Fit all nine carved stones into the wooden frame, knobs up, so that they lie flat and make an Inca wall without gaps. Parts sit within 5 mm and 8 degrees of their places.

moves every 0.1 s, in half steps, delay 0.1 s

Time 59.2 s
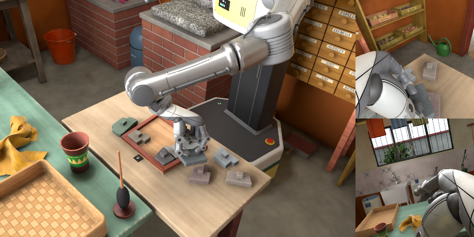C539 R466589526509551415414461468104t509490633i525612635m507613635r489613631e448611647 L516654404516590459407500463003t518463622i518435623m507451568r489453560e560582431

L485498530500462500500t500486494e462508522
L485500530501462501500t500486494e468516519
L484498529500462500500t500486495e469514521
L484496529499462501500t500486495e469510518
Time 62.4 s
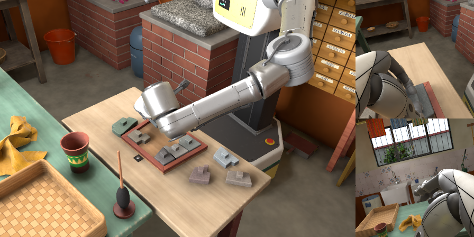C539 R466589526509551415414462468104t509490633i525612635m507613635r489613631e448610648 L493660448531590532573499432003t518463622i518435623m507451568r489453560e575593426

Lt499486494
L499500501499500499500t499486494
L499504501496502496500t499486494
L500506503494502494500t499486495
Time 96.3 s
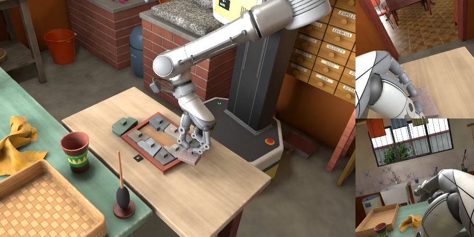C539 R466589526509551415414461468104t509490633i525612635m507613635r489613631e448611647 L515654408484596477419500558002t518462622i519436623m507451568r489454560e572558429

L478496526500540500500t501487494
L478496526500540500500t501487494
L479498527501540501500t501487494
L477496527501538501500t501487494
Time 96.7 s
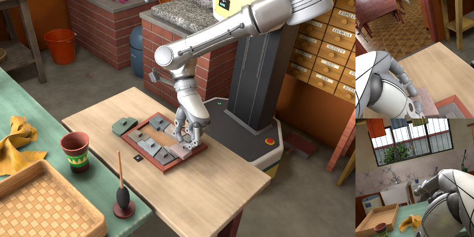C539 R466589526509551415414461468104t509490633i525612635m507613635r489613631e448611647 L510654414478596483441500581001t518462622i519436623m507451568r489454560e573555429

L477496527499540501500t501487494e500488503
L477496527499540501500t501487494i502513494e500488503
L478498526500540500500t501487494e501492501
L478496526500538500500t501487494e506494500
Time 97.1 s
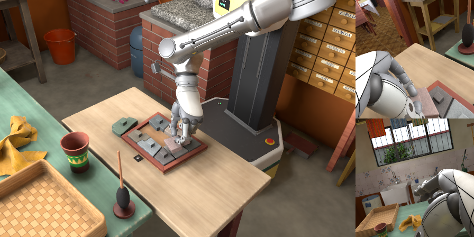C539 R466589526509551415414461468104t509490633i525612635m507613635r489613631e448610648 L504654420473596490466500594001t518462622i519436623m507451568r489454560e574553430

L478496526500540500500t501487494e506494500
L478496526501540501500t501487494e504496501
L478496526501538501500t501487494
L478496526499538501500t501487494
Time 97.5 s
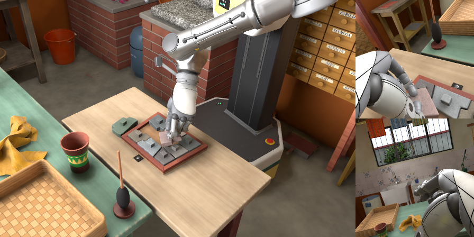C539 R466589526509551415414461468104t509490633i525612635m507613635r489613631e448610647 L500654424472596497491500600001t518462622i519436623m507451568r489454560e575551430

L475496526499540501500t501487494
L477498527500540500500t501487494
L478498526501540501500t501487494
L477496525501540501500t501487494
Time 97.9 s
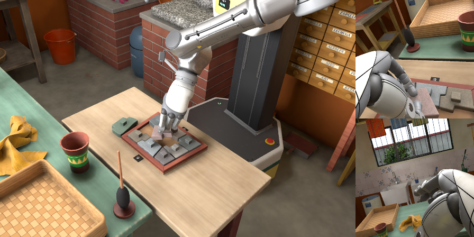C539 R466589526509551415414461468104t509490633i525612635m507613635r489613631e448611647 L494654431473596506522500598001t518462622i519436623m507451568r489454560e577551430

L477496525500540500500t501487494
L475496526499540501500t501487494
L478498526500538503500t501487494e494496503
L479502525501536501500t501487494
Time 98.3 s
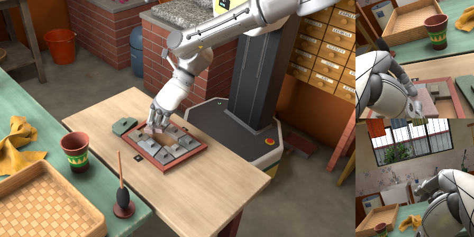C539 R466589526509551415414461468104t509490633i525612635m507613635r489613631e448611647 L489654436475596513549501587001t518462622i519436623m507451568r489454560e577550430

L481508520501532501500t501487494
L486520515500522500500t501487494
L493526510500514500500t501487494
L499516507t501487494
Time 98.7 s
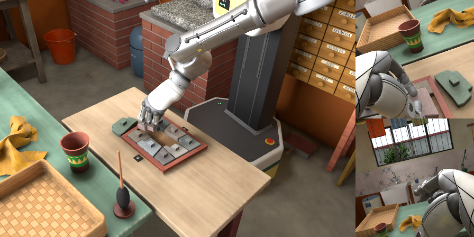C539 R466589526509551415414461468104t509490633i525612635m507613635r489613631e448611647 L485656440478596518564500577001t518462622i519436623m507451568r489454560e575551430

Lt501487494
L501496501t501486494
Lt501486494
L500498500501500501500t501487494
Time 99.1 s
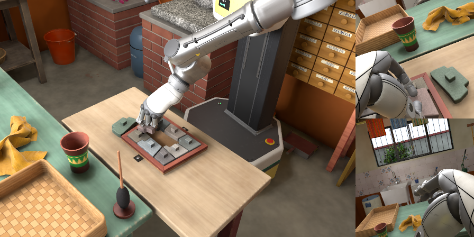C539 R467589526509551415414461468104t509490633i525612635m507613635r489613631e448610647 L485659441479596519566500575001t518462622i519436624m507451568r489454560e574552430

L503498500504500504500t501487494
L504496498507500510500t501487494
L506496500513500515500t501486494
L506496500519500518500t501486494
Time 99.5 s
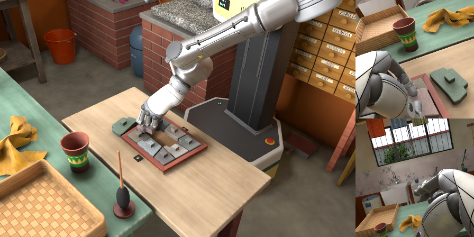C539 R466589526509551415414461468104t509490633i525612635m507613635r489613631e448610647 L485658441473593524567500575001t518462622i519436624m507451568r489454560e578555428

L504496498519500518500t501487494
L503496500516502515500t501487494
L504498501512502511500t501487494
L503498500507500510500t501486494
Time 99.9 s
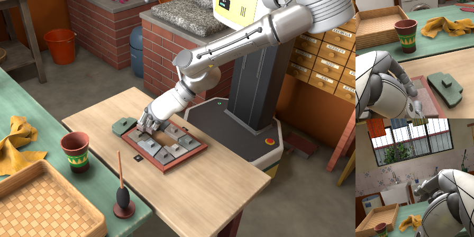C539 R467589526509551415414461468104t509490633i525612635m507613635r489613631e448611648 L485658441465587534567498574001t518462622i519436624m507451568r489454560e584558426

L503498500t501487494
Lt501487494
Lt501487494
Lt501487494
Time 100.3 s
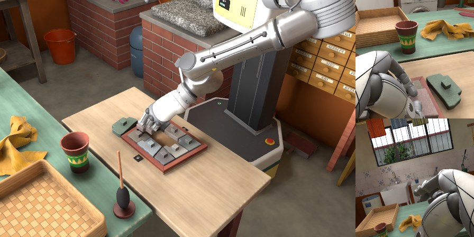C539 R466589526509551415414461468104t509490633i525612635m507613635r489613631e448611647 L485658441462585536567499574001t518462622i519436624m507451568r489454560e587561425

Lt501487494
Lt501487494
L503498503503500503500t501487494
L503502503506500508500t501487494
L504504501506500508500t501487494
L504506501t501487494
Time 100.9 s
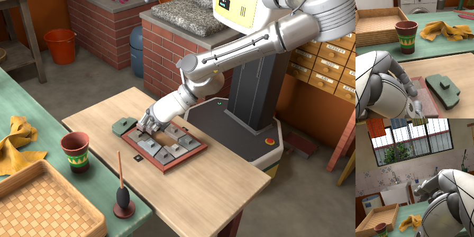C539 R466589526509551415414461468104t509490633i525612635m507613635r489613631e448611647 L485659441459583538567499574001t518462622i519436624m507451568r489454560e588562424

L501506501t501487494
L501508501t501487494
L501506501t501487494
L500506503t501487494
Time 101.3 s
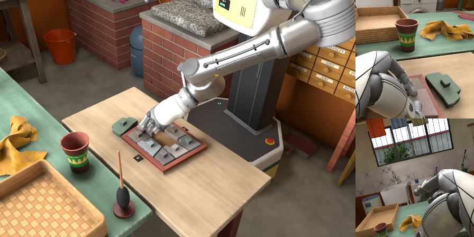C539 R466589526509551415414461468104t509490633i525612635m507613635r489613631e448611647 L485661441459583538567499574001t518462622i519436624m507451568r489454560e589566424

L500506503t501487494
L500508503t501487494
Lt501487494
L501500501t501487495
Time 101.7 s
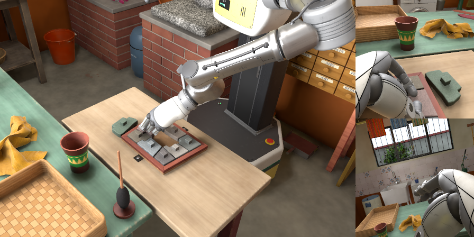C539 R467589526509551415414461468104t509490633i525612635m507613635r489613631e448611647 L485662441459583538567499574001t518462622i519436624m507451568r489454560e589567424

Lt501487495
Lt501487495
Lt501487494
L501500501t500493497i501507497
Lt500500501i500501500
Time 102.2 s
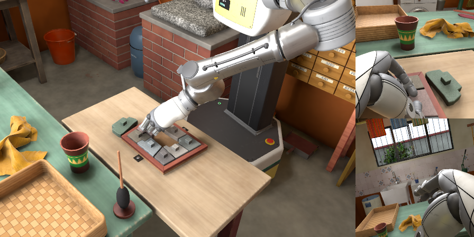C539 R467589526509551415414461468104t509490633i525612635m507613635r489613631e448611647 L485662441459583538567499574001t518462622i519436624m507451568r489454560e589567424

L500498503t500501500i500499500
L500496503
L501496501t500502500i500498500
L501494501t499503500i499497500m500501503r500501503
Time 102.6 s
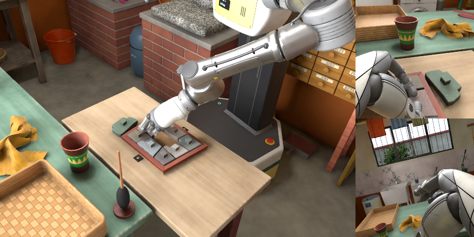C539 R466589526509551415414461468104t509490633i525612635m507613635r489613631e448611647 L485662442459583538567499574003t518462622i519435624m507451568r489454560e589567424

L501490501t499507500i499494500m500502507r500501506
L501484501m500502508r500501506
L501484501m500501507r500501506
Lm500500505r500501505
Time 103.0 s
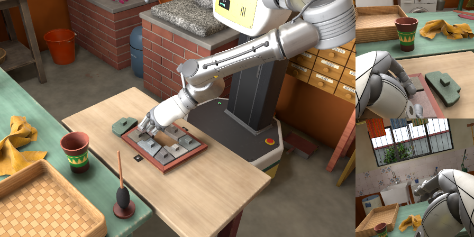C539 R466589526509551415414461468104t509490633i525612635m507613635r489613631e448611647 L485660441459583538567499574011t517469622i518430624m507454575r489455566e589565424

Lm499499504r500501504
hold
hold
L490484505499496499500m500500501r500500501
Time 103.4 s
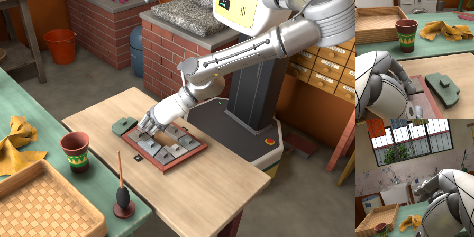C539 R466589526509551415414461468104t509490633i525612635m507613635r489613631e448611647 L485660441459583538567499574012t516470622i518429624m506453580r489456571e589565424

L476470508496492496500e466472509
L452470515493484493500
L434480520491478489500
L431500523490478488500
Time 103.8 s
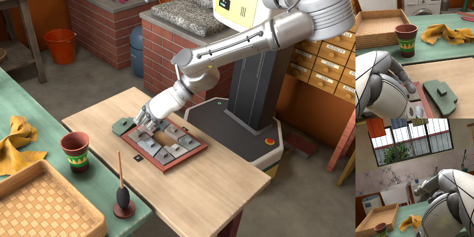C539 R467589526509551415414461468104t509490633i525612635m507613635r489613631e448611647 L480656443458584534562499578012t516470622i518429624m507453580r489456571e583562425

L441512519491482489500
L461522512493488493500
L480520506
L496514504499496499500
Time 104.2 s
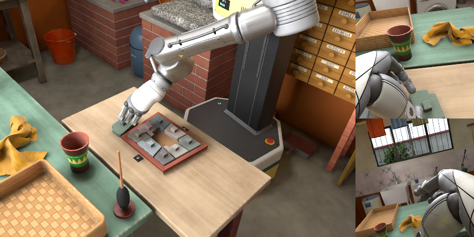C539 R466589526509551415414462468104t509490633i525612635m507613635r489613631e448611647 L467659446462589523552500586012t516470622i518429624m507453580r489456572e566564430

hold
hold
hold
L494506503
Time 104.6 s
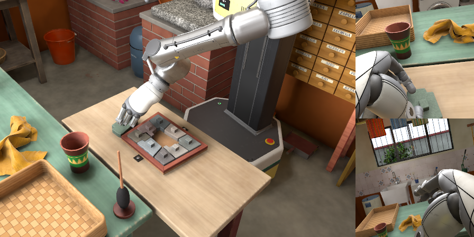C539 R466589526509551415414461468104t509490633i525612635m507613635r489613631e448611647 L467660446462590523550500586012t516470622i518429624m507453580r489456572e565565430

L487514507499502501500
L486520509e476516508
L489522509t500499500i500502500
L494516506t501495500i501505500
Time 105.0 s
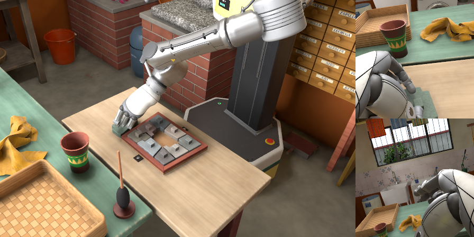C539 R466589526509551415414461468104t509490633i525612635m507613635r489613631e448610647 L464664448462590523551500586012t516469622i518429624m507453580r489456572e561568431

L499512501
Lt501495500i501505500
Lt500501500i500505500
Lt500501500i500505500
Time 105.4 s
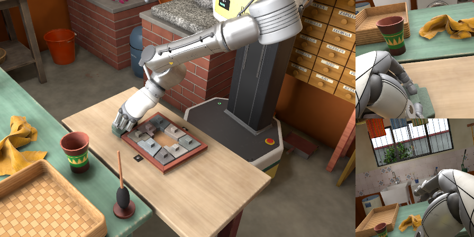C539 R466589526509551415414461468104t509490633i525612635m507613635r489613631e448610647 L464666448461590523551500586005t517465622i519434624m507453580r489456572e561569431

Lt500495499i500505498m500500499r500500499
Lt501488497i501509495m500500497r500500497
Lt502483494i503512492m500500496
Lt501485495r500500497
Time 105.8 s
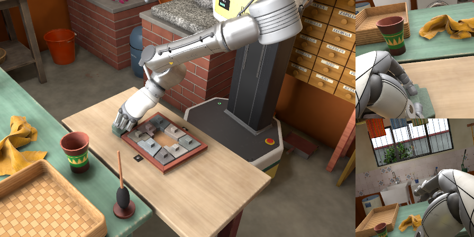C539 R466589526509551415414461468104t509490633i525612635m507613635r489613631e448611647 L464666448462590523551500586003t517464622i519436624m507453578r489456570e561569431

Lt501485495i502514494m500500497r500500497
L501492501t501485495m500500497r500500497
L503472500t501485495i502514493m500500497r500500497
L504450498500498500500t501485495m500500497r500499497
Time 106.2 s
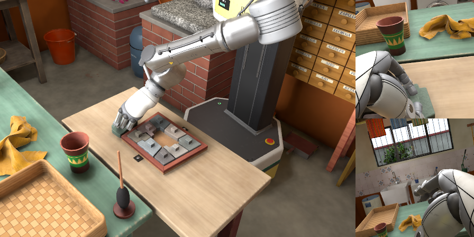C539 R466589526509551415414462468104t509490633i525612635m507613635r489613631e448611647 L464664448462590523551500586002t517463622i519436624m507453573r489456565e561568431

L513440495500488500500t501486494m500500497r500499497
L524444492500476500500t501486494m500500497r500499497
L531462491500468500500t501486494m500499497
L532480486500462500500t501486494r500499498e497490503
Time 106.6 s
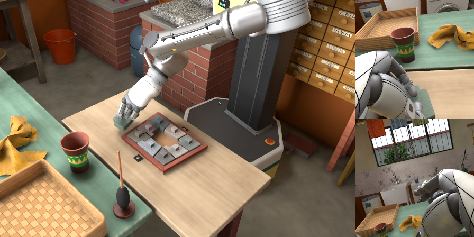C539 R466589526509551415414461468104t509490633i525612635m507613635r489613631e448610647 L467655446459589518541500591002t517463623i519436624m507453570r489455562e564563431

L534494485500460500500t501486494m500499498
L535498486499460499500t501486494m500499499r500499499
L536498488499460499500t501486494
L534498488500460500500t501486494
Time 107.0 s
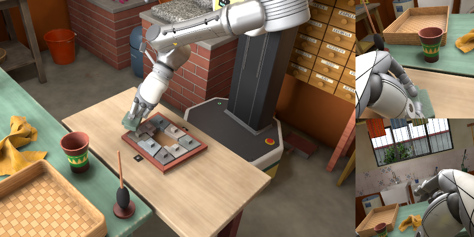C539 R466589526509551415414462468104t509490633i525612635m507613635r489613631e448610647 L474653442456590505512500599003t517463623i519436624m507452568r489454560e563562431

L534498488500460500500t501486494
L534500488499460499500t501486494
L534498488499460499500t501486494
L534498488501460499500t501486494
